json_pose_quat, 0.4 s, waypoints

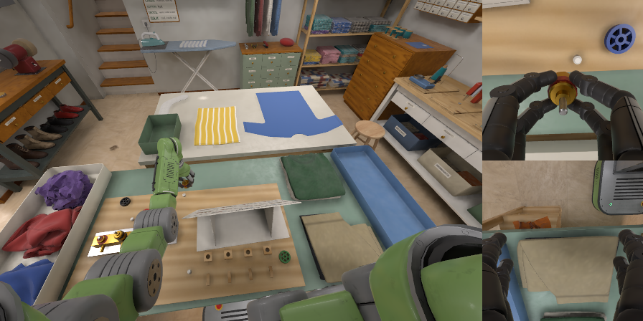R 106 -497 186, 0 0 -100, 0 100 0, 126, tips 18 -74 147, 18 74 147, -18 74 147, -18 -74 147. L 622 219 108, 1 -1 -100, 7 100 -1, 13, tips 19 15 146, 18 -14 146, -18 -13 146, -18 12 146. Base. Camera 110 -8 852, 64 -7 -76, -10 -99 0
{"right": {"position": [0.106, -0.497, 0.186], "rotation": [0.001, 0.000, -1.000, -0.001], "gripper": 0.126, "thumb": [0.018, -0.074, 0.147], "index": [0.018, 0.074, 0.147], "middle": [-0.018, 0.074, 0.147], "ring": [-0.018, -0.074, 0.147]}, "left": {"position": [0.622, 0.219, 0.108], "rotation": [0.003, 0.035, 0.999, -0.004], "gripper": 0.013, "thumb": [0.019, 0.015, 0.146], "index": [0.018, -0.014, 0.146], "middle": [-0.018, -0.013, 0.146], "ring": [-0.018, 0.012, 0.146]}, "base": [0.000, 0.000, 0.000]}

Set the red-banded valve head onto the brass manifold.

{"right": {"position": [0.106, -0.496, 0.186]}, "left": {"position": [0.572, 0.329, 0.118], "rotation": [0.000, -0.194, 0.981, -0.002], "gripper": 0.000, "thumb": [0.018, 0.005, 0.142], "index": [0.018, -0.002, 0.141], "middle": [-0.018, 0.000, 0.140], "ring": [-0.018, 0.000, 0.141]}}
